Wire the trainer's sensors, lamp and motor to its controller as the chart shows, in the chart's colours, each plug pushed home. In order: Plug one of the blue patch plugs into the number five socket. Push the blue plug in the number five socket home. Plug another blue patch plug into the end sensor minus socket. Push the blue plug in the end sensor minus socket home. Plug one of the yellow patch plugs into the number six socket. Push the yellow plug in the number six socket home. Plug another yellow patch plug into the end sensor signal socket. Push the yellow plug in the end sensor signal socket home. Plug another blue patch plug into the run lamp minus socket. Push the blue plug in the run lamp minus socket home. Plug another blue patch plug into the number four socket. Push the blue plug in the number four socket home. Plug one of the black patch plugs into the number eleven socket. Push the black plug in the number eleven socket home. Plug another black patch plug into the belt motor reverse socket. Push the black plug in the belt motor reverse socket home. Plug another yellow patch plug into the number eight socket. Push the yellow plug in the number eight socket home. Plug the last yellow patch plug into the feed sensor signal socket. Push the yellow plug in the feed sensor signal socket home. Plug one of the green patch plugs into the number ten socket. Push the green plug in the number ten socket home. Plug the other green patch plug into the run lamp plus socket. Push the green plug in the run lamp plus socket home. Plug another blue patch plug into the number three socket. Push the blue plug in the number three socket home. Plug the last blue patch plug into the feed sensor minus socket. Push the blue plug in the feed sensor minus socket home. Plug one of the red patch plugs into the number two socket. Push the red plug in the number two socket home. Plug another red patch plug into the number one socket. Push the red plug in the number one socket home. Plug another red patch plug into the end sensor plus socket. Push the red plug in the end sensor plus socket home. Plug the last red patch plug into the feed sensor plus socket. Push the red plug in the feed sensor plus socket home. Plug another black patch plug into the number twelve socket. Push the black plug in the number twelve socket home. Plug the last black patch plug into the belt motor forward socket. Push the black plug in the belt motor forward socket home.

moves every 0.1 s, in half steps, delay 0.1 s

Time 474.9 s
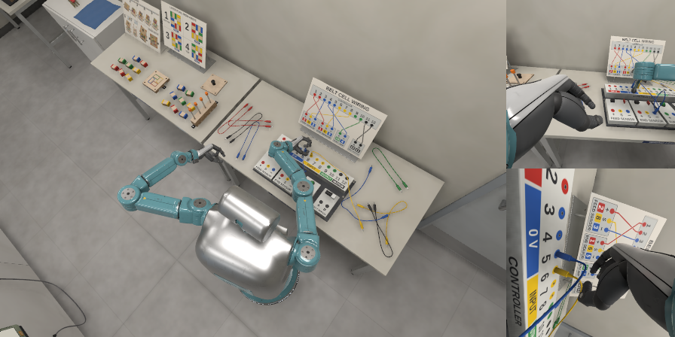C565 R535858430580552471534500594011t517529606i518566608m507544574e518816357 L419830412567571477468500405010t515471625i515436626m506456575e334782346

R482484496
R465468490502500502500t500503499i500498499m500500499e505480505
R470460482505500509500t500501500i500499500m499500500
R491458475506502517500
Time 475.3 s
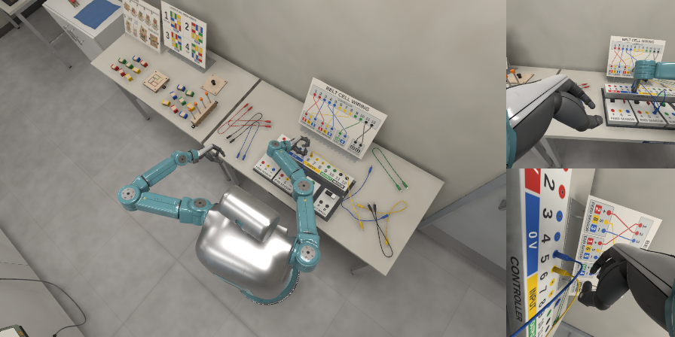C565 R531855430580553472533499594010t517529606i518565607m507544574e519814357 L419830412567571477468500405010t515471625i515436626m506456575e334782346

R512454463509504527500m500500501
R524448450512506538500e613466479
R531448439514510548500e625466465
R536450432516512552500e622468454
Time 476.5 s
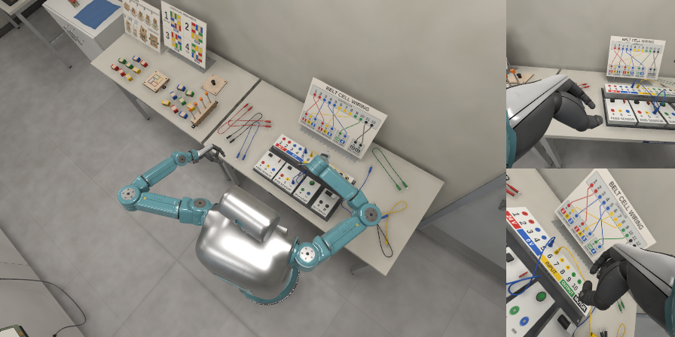C565 R545832393497600495547506588009t517530606i518564608m506544574e582805322 L419831412567571477468500405010t515471625i515436626m506456575e334782346

R550492401527508547500
R548496403525506541500
R543500410522504535500
R538502420521502529500
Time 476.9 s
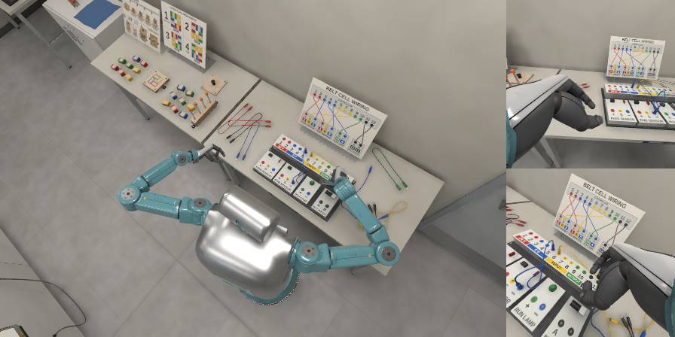C565 R554830374464592514550506586009t517530606i518564608m506544574e592806284 L420830412567571477468500405010t515471625i515436626m506456575e334782346

R535504426519498522500
R535506430518498518500
R534506434516498518500
R534504438516498518500e450454426
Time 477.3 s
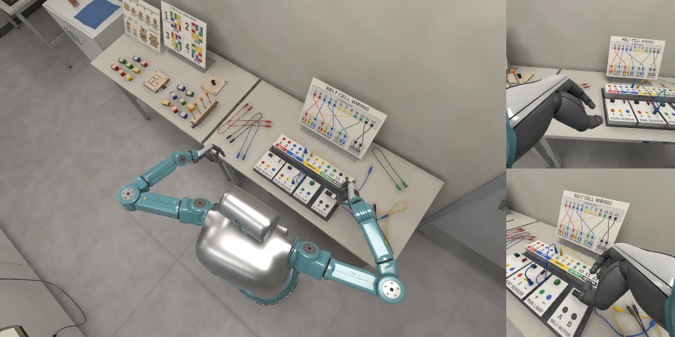C565 R562831357448581527548502587009t517530606i518564608m506544574e583786248 L419830412567571477468500405010t515471625i515436626m506456575e334782346

R530502447514500518500
R521500460512500516500
R511500479507500511500
hold
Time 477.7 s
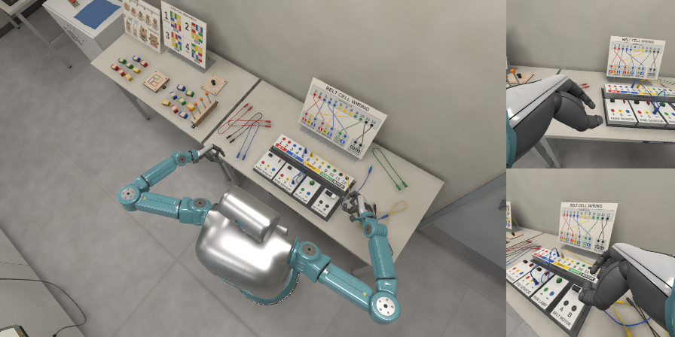C565 R567831348440572534548500587009t517530606i518564608m506544574e577784239 L419830412567571477468500405010t515471625i515436626m506456575e334782346

R500502500
R500500500500498500500
hold
R500500500
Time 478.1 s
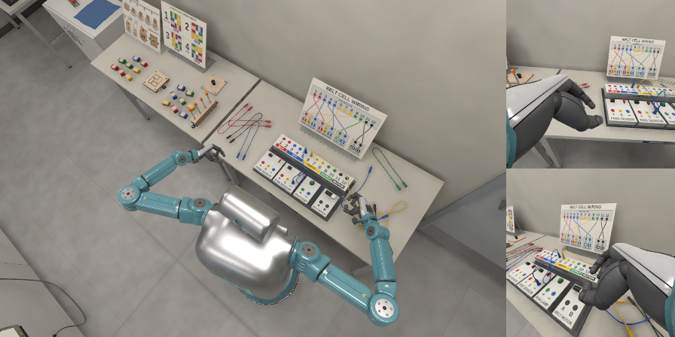C565 R567831347438570534548500588009t517530606i518564608m506544574e576785238 L419830412567571477468500405010t515471625i515436626m506456575e334782346

hold
B501497498
B505489492
B510477484
B515465477
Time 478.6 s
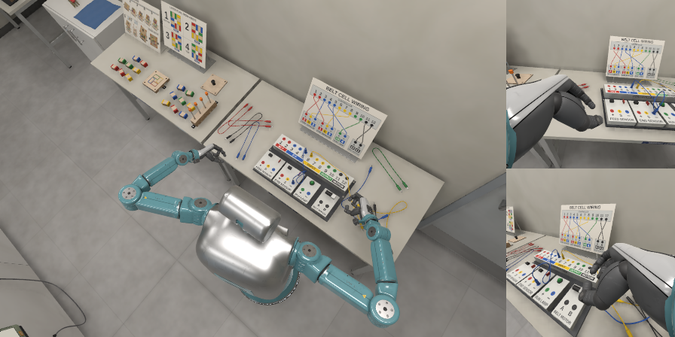C565 R570830345439571535549500587009t517530606i518564608m506544574e580785235 L424831412567570476466500406010t515471625i515436626m506456575e340782349

B519455471
B521449466
B522445462
B523443461
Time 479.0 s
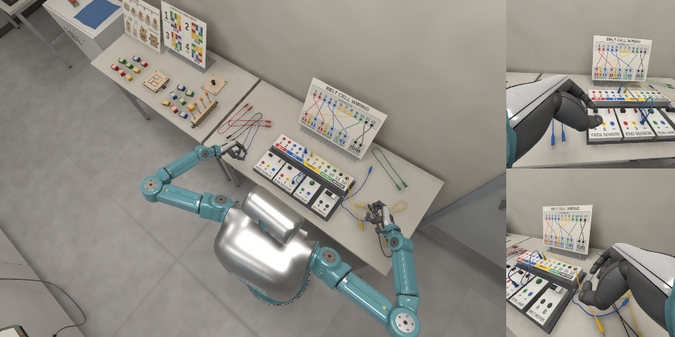C565 R598831333442571541557500582009t517530606i518564608m506544574e597785222 L458830414564571470458500409010t515471625i515436626m506456575e370782359

B523444462
B521448465
B518455470
B515465476
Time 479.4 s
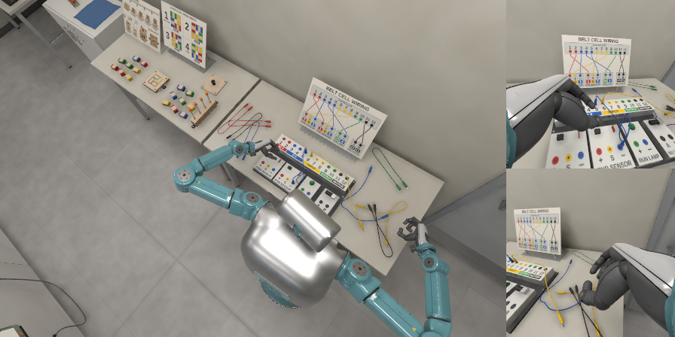C565 R625831317446570546565500576009t517530606i518564608m506544574e611785209 L494830412560571463448500414010t516471625i515436626m506456575e396782365

B511475483
B505487491
hold
hold
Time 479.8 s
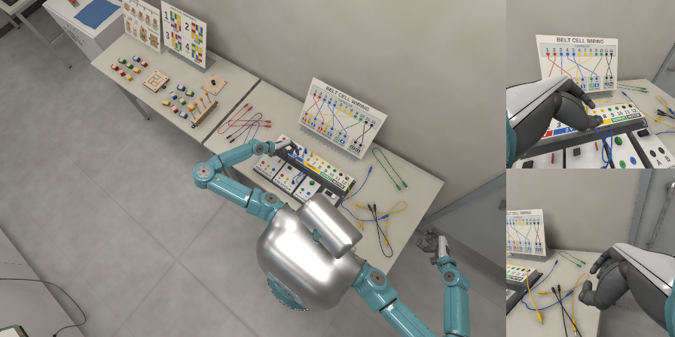C565 R639831307449570549569500572009t517530606i518564608m506544574e619785200 L514830409558571460444500417010t516471625i515436626m506456575e413781368

hold
hold
hold
hold
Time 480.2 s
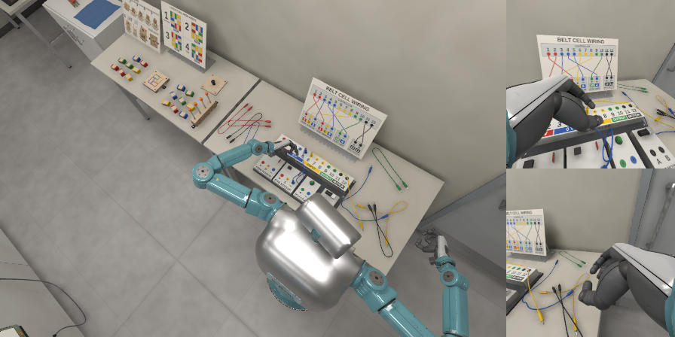C565 R638831307449570549569500572009t517530606i518564608m506544574e618785200 L512830409559571460444500417010t515471625i515436626m506456575e412782368

hold
hold
hold
hold
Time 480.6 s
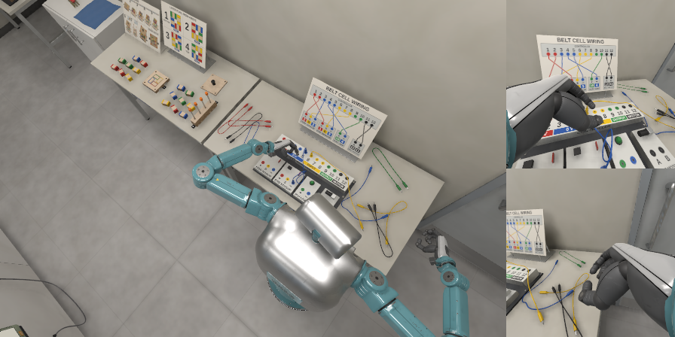C565 R638831307449570549569500572009t517530606i518564608m506544574e618785200 L513830409559571460444500417010t515471625i515436626m506456575e413782368

L520508484498508500500
L542518469498518498500
L564530453497528496500
L577536443495534495500
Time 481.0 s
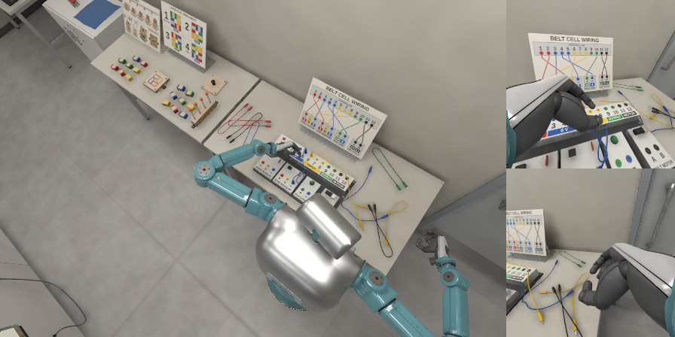C565 R638831307449570549569500572009t517530606i518564608m506544574e618785200 L517832405556570456439500421010t515471625i515436626m506456575e414783371

L588540434493542493500
L595544431493548491500
L599546429493554489500
L601548427495556489500
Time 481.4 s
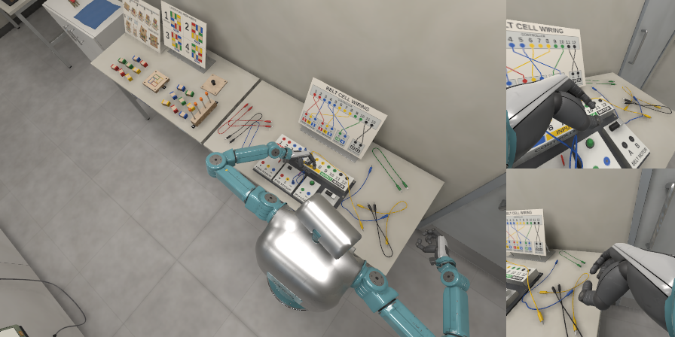C565 R638831307449571549569500572009t517530606i518564608m506544574e618785200 L537842390541564435416500446010t515471625i515436626m506456575e430803393

L601546427495556489500
L603544428497556492500e641586551
L603544428499554494500
L605544428502552496500
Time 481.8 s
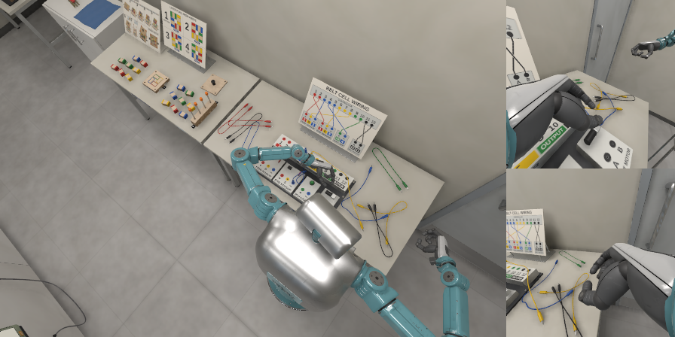C565 R638831307449571549569500572009t517530606i518564608m506544574e618785200 L555850376519560422402505480010t515471625i515436626m506456575e451818402

L604546426504548500500
L604546426504546502500
L602552425504542502500e667526466
L599556427505538505500
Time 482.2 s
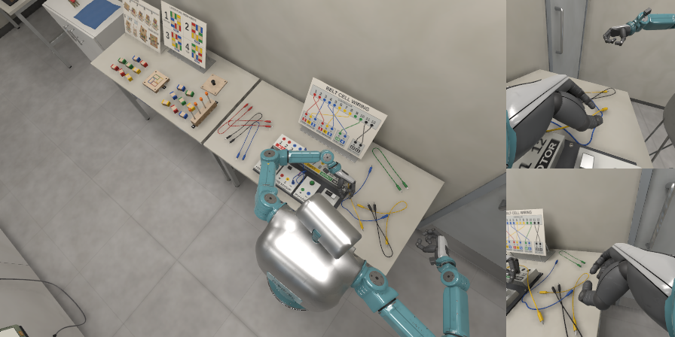C565 R638831307449571549569500572009t517530606i518564608m506544574e618785200 L578861359487561422402505521010t515471625i515436626m506456575e495831401

L589562430505534505500
L577566433505528505500
L555564444503522504500
L535556458502518502500e583496429
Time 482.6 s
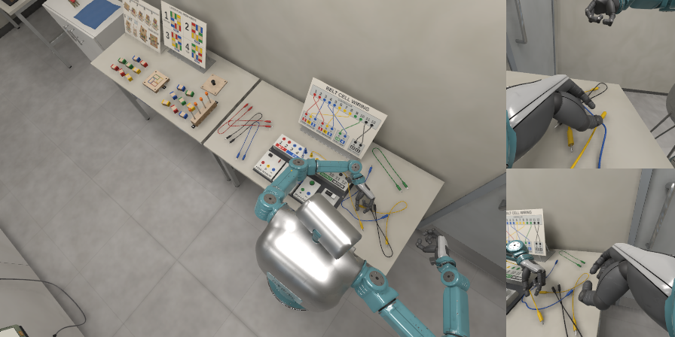C565 R638831307449571549569500572009t517530606i518564608m506544574e618785200 L594873347468562428409502542010t515471625i515436626m506456575e518833389

L519544472502512500500e557490448
L512530485502506500500
L505516495
L502506498
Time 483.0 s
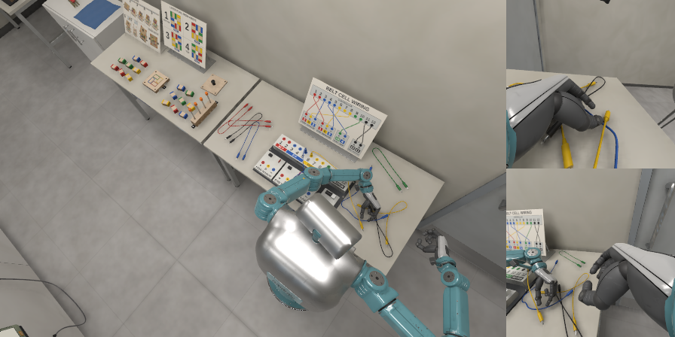C565 R638831307449571549569500572009t517530606i518564608m506544574e618785200 L599882340460562432414500551010t515471625i515436626m506456575e532832377

hold
hold
L500500500500502500500
hold
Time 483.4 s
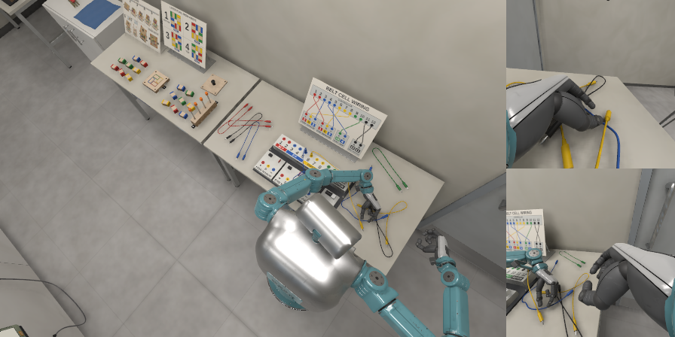C565 R638831307449570549569500572009t517530606i518564608m506544574e618785200 L599883340460562432414500551010t515471625i515436626m506456575e533833376

hold
hold
L500478500502500500500
L500458500504498502500
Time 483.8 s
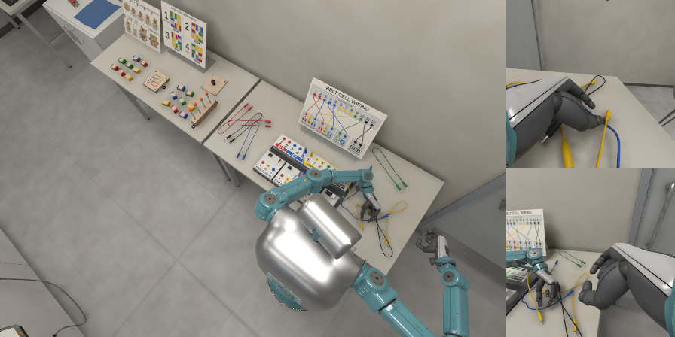C565 R638831307449570549569500572009t517530606i518564608m506544574e618785200 L599881340459562433415500552010t515471625i515436626m506456575e532832377

L496460503517494508500
L491476505529488511500
L489492505535478508500
L488502503536472504500e463458558
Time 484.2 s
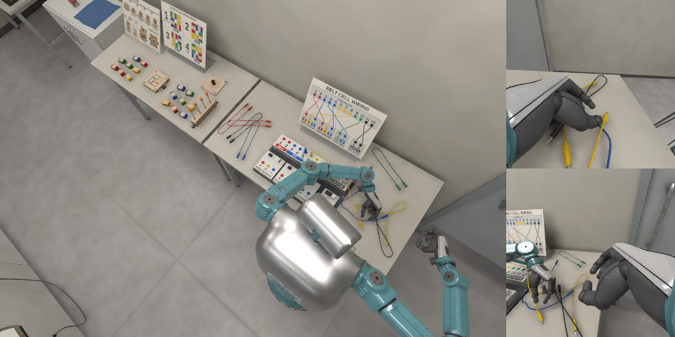C565 R638831307449570549569500572009t517530606i518564608m506544574e618785200 L598876341459569440412487545010t515471625i515436626m506456575e528828385

L486504502530466500500
L483502504521462494500
L481498504509462489500
L481494506502462486500
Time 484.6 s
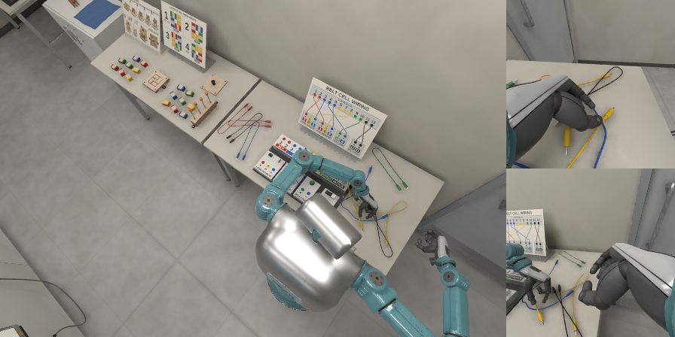C565 R638831307449570549569500572009t517530606i518564608m506544574e618785200 L596877342475581446403482518010t515471625i515436626m506456575e519820396

L483492506495464487500
L483492506491466487500
L483494504491468489500
L482496502489472489500
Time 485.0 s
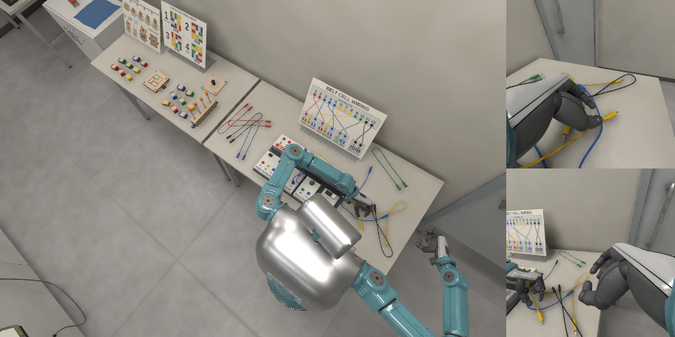C565 R638831307449570549569500572009t517530606i518564608m506544574e618785200 L593875343498580441401492493010t515471625i515436626m506456575e509817403

L486500500491476489500
L490502499493480491500
L494504499497484494500e470536494
L496504500499488494500
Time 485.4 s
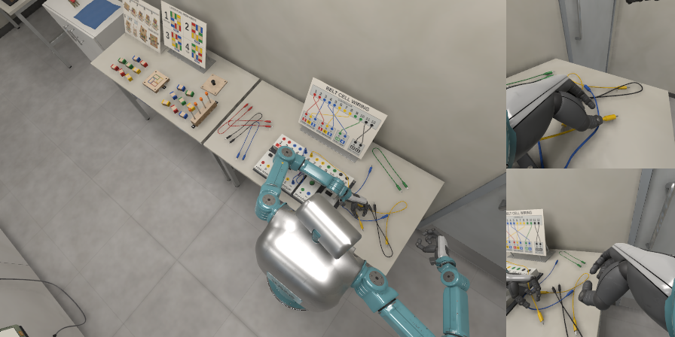C565 R638831307449570549569500572009t517530606i518564608m506544574e618785200 L591875343515576437403499476010t515471625i515436626m506456575e498825403

hold
hold
hold
L506506483500496500500
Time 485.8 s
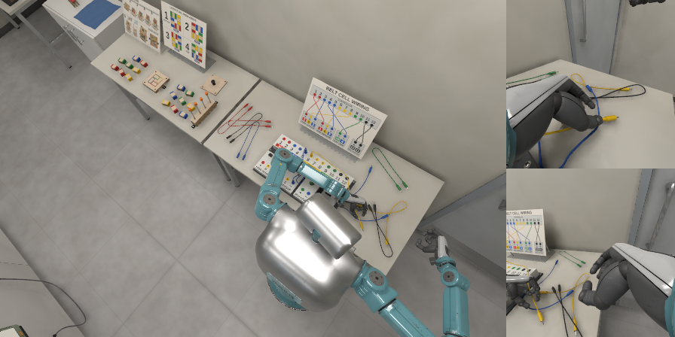C565 R638831307449570549569500572009t517530606i518564608m506544574e618785200 L590875343518576438404501474010t515471625i515436626m506456575e496827403

L510512465
L511522457500496502500
L510530463
L507538475500498500500
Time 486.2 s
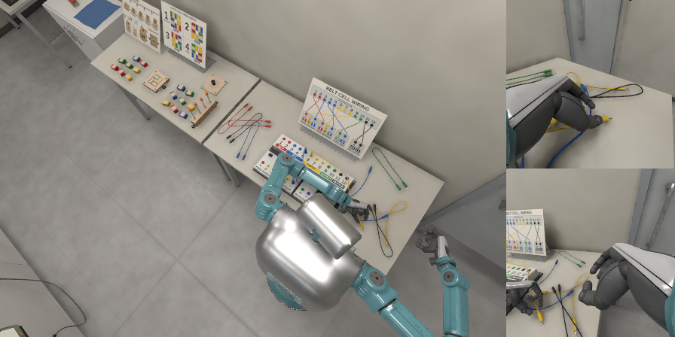C565 R638831307449570549569500572009t517530606i518564608m506544574e618785200 L592879336518576438404500471010t515471625i515436626m506456575e499833399

L504538486
L501530494
L500522498
L500512500
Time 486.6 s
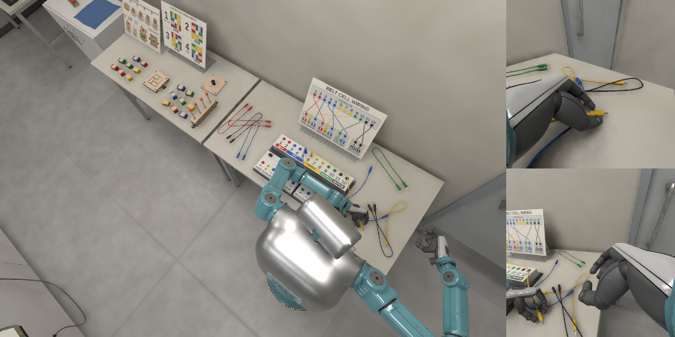C565 R638831307449570549569500572009t517530606i518564608m506544574e618785200 L593886333519576438404500471010t515471625i515436626m506456575e499840395

hold
hold
Lt499498500i500502500
Lt500494500i501505500
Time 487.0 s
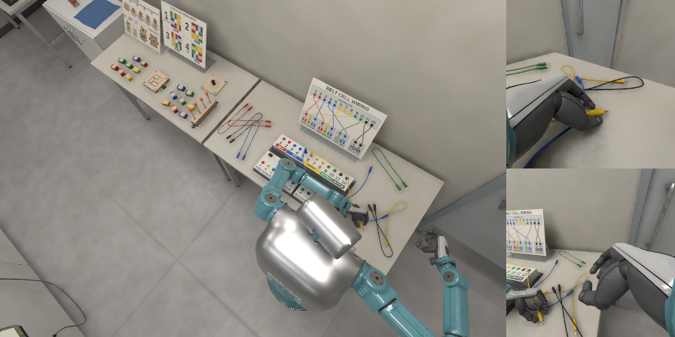C565 R638831307449570549569500572009t517530606i518564608m506544574e618785200 L593887333519576438404500471009t515471625i515436626m506456575e499840395

Li501505500
Lt500494500i501506500
Lt500494500i501505500
Lt500497499i500503499m500500499
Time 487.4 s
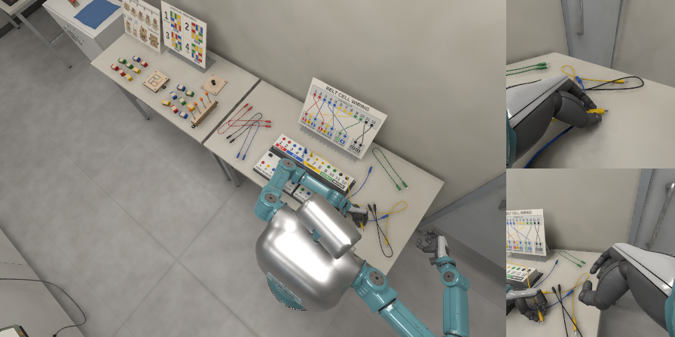C565 R638831307449570549569500572009t517530606i518564608m506544574e618785200 L593887334519576438404500471002t515465625i516441626m506456575e499840395

Lt501493497i501507497m500500497
Lt501489496i501511496
Lt501489496m500500497
Lm500500497
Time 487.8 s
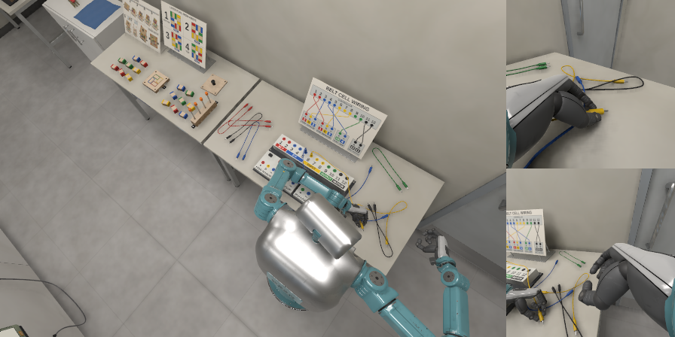C565 R638831307449570549569500572009t517530606i518564608m506544574e618785200 L593887334519576438404500471000t515464624i516442625m506456572e499840395

Lm500500497
Li502511496m500500497
Lm500500497
hold
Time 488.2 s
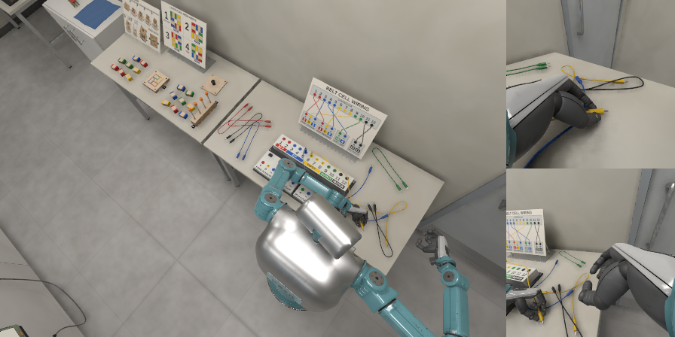C565 R638831307449570549569500572009t517530606i518564608m506544574e618785200 L593887334519576438404500471000t515464624i516442625m506456569e499840395

L500492500t501486496i502512496m500500497
L498470502t501485495i502514495m500500497e503480512
L493442505502500500500m500500497e501466522
L482418512504502500500m500500497e496450534
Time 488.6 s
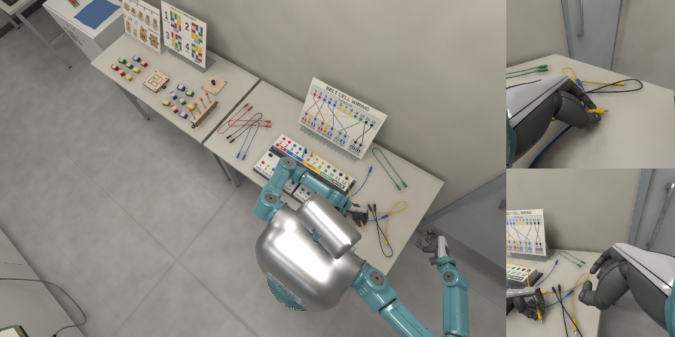C565 R638831307449570549569500572009t517530606i518564608m506544574e618785200 L593881334519576438404500470000t515464624i516442625m506456565e500836397

L471404523504506500500m500499498e487434543
L460396535504508502500e474414549
L451396542506512503500e460402548
L442402549506514503500e447396542
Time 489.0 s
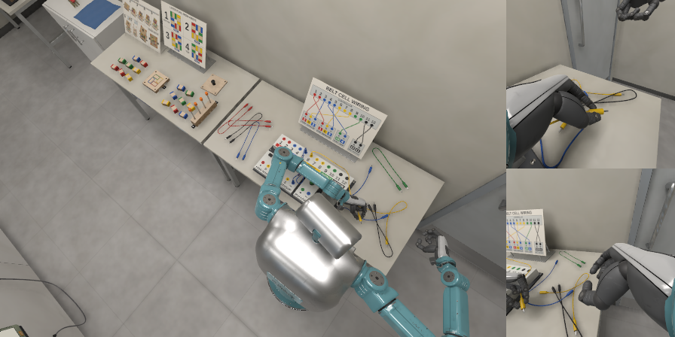C565 R638831307449570549569500572009t517530606i518564608m506544574e618785200 L586862339516578440403500474000t515464624i516442625m506455563e496825404

L437410555506518503500e433398534
L434420561505520505500
L432430560505520505500
L430438562506522503500
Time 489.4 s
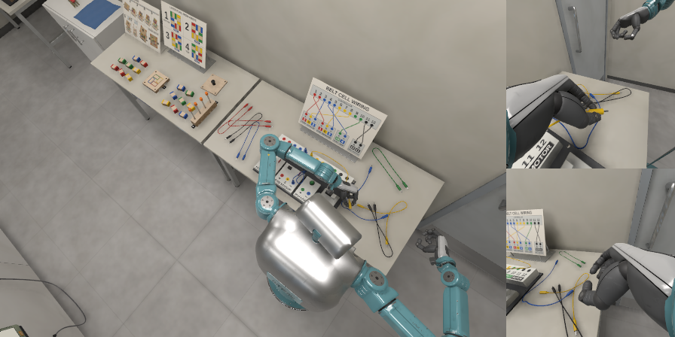C565 R638831307449570549569500572009t517530606i518564608m506544574e618785200 L572845351507582443401499486000t515464624i516442625m506455563e483805411

L426446562506524501500
L422452565508526499500
L415460568508530499500
L407466571510534497500
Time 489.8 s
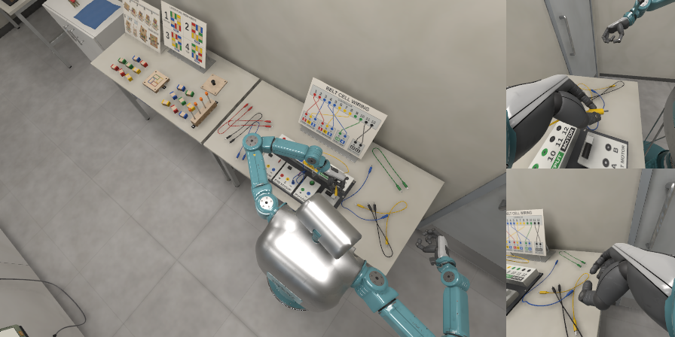C565 R638831307449570549569500572009t517530606i518564608m506544574e618785200 L553833366497585448400500506000t515464624i516442625m506455563e460798409

L403474573513536493500
L399480571515538490500
L397488566518540486500
L400496559520542482500
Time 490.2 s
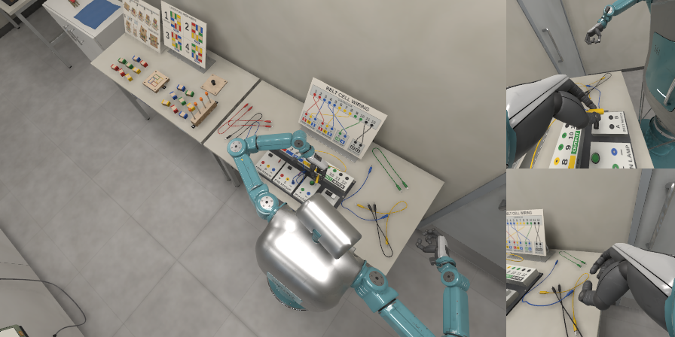C565 R638831307449570549569500572009t517530606i518564608m506544574e618785200 L532829381491591460405505532000t515464624i516442625m506455563e444798403

L405502553523544479500
L414508544525544475500
L425516537525544473500
L438524529528544471500
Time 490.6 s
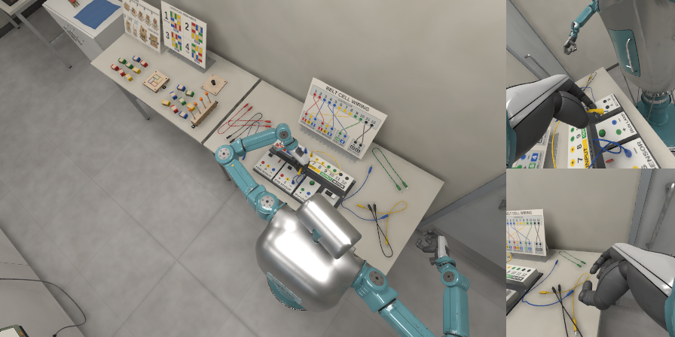C565 R638831307449570549569500572009t517530606i518564608m506544574e618785200 L514830390499598478421512561000t515464624i516442625m506455563e432797394

L451532522528542469500t503486495
L462542516528540467500
L471550511528540467500
L477562507528538467500
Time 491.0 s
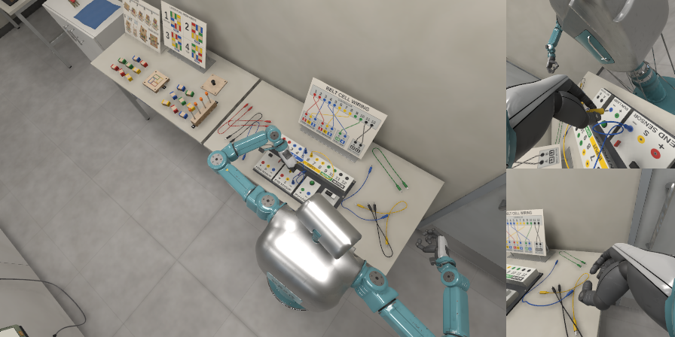C565 R638831307449570549569500572009t517530606i518564608m506544574e618785200 L506839394518598496446513583000t516464624i516442625m506455563e424796387

L483572508526536467500
L485582506524536471500
L485586506523534473500
L485582506519532476500
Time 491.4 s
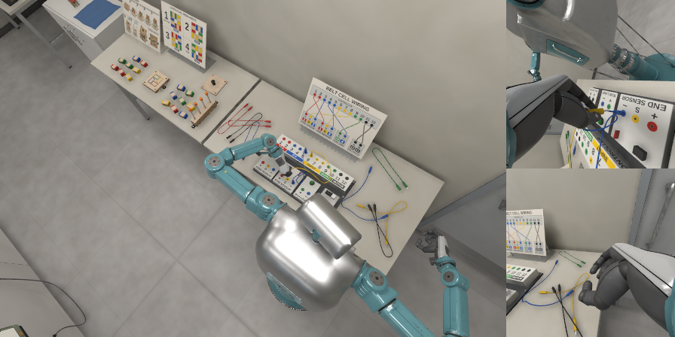C565 R638831307449570549569500572009t517530606i518564608m506544574e618785200 L504853396538593505469507595000t516464624i516442625m506455563e422795384

L485570508514526482500
L489556507510520487500
L493540505507514491500
L496520503
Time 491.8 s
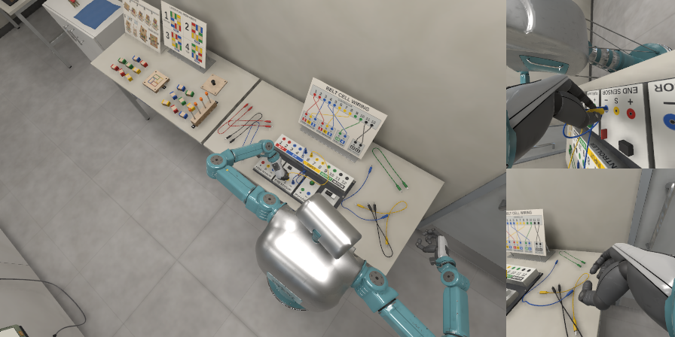C565 R638831307449570549569500572009t517530606i518564608m506544574e618785200 L501868397551586506488501599000t516464624i516442625m506455563e423797386

hold
hold
hold
hold
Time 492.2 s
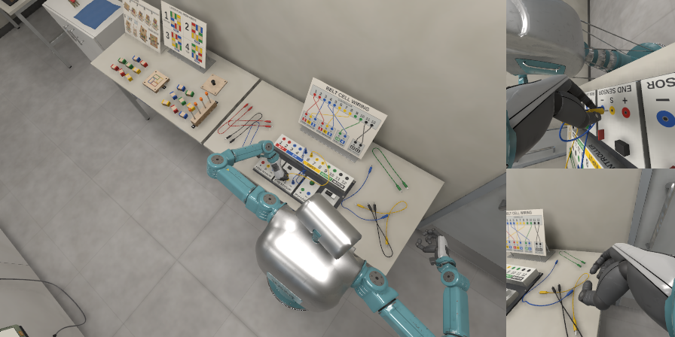C565 R638831307449570549569500572009t517530606i518564608m506544574e618785200 L501868398551586506488500599000t516464624i516442625m506455563e423797386

hold
hold
L498504498496492485500
L496510498491486475500
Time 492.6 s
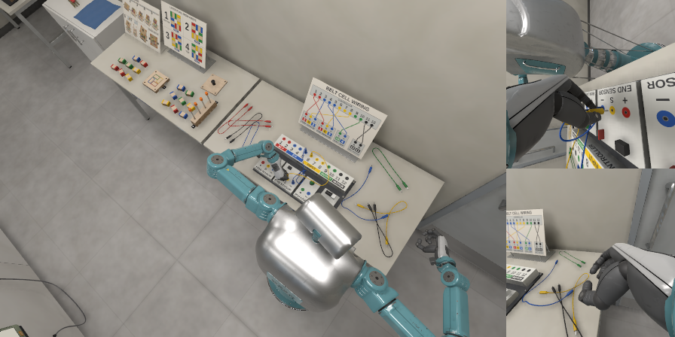C565 R638831307449570549569500572009t517530606i518564608m506544574e618785200 L501868397554584506486502599000t516464624i516442625m506455563e422797385

L496512500492488481500
L498508500
L502508500500500498500
L500510500
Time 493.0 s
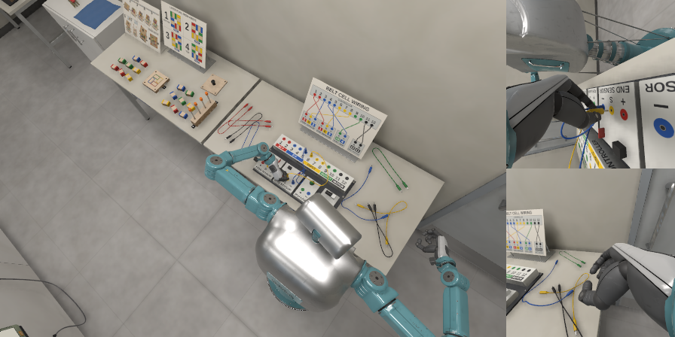C565 R638831307449570549569500572009t517530606i518564608m506544574e618785200 L501870397561579506482506598000t516464624i516442625m506455563e421796384

L500512500t501486495i503515494
L500510500
L500506500
hold
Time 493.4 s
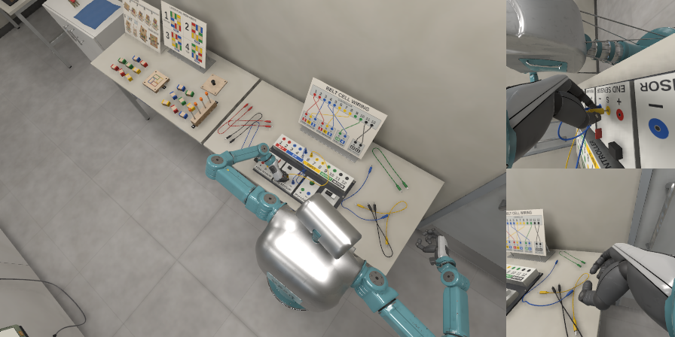C565 R638831307449570549569500572009t517530606i518564608m506544574e618785200 L501872397561579506482506598000t515464624i517443625m506455563e422797385

hold
L500504500
L500506500
L500508500
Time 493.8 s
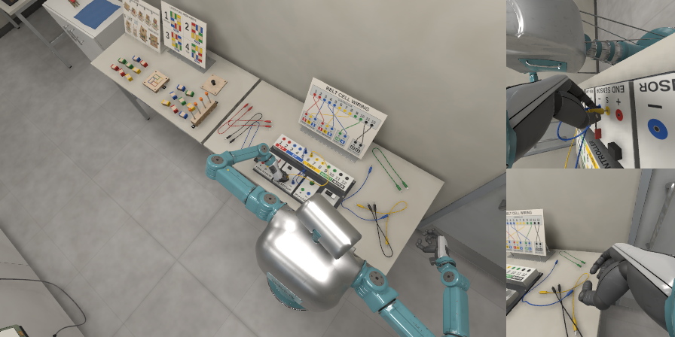C565 R638831307449570549569500572009t517530606i518564608m506544574e618785200 L501872397561579506482506598000t515464624i517443625m506455563e422797385

L500508500
L500508502
L500508502
hold
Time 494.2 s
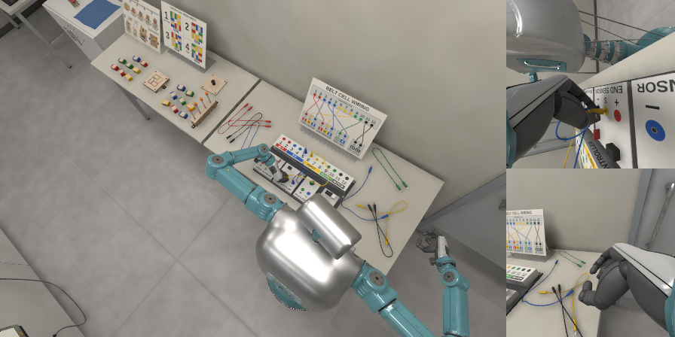C565 R638831307449570549569500572009t517530606i518564608m506544574e618785200 L501873397561579506482506598000t514464624i517442625m506455563e422798385

Lt504486496
hold
hold
Lt502493498i501507498
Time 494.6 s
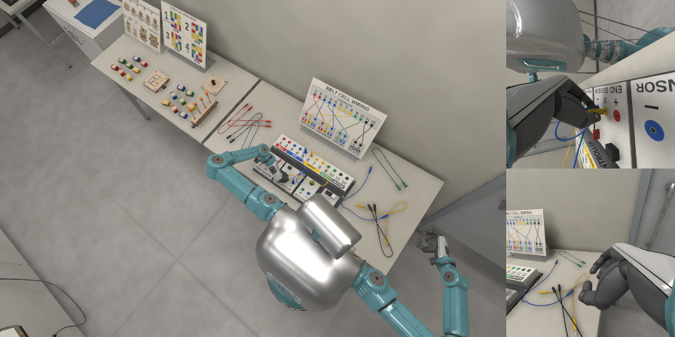C565 R638831307449570549569500572009t517530606i518564608m506544574e618785200 L501873397561579506482506598000t515464624i517443625m506455563e422798385

Lt499500500i500499500
Lt500501500
Lt500502500i500499500
Lt501502500i500499500
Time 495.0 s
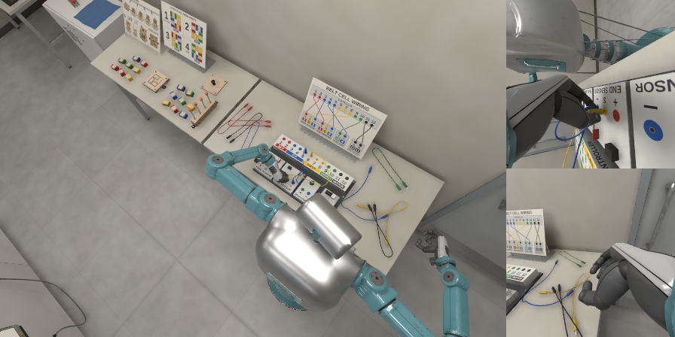C565 R638831307449570549569500572009t517530606i518564608m506544574e618785200 L501874397561579506482506598003t514466625i517440626m506455563e422798385

Lt501503500i500498500
Lt500503500i499496500
Li499497500m500500502
Lt500502500m500499504
Lm500500505
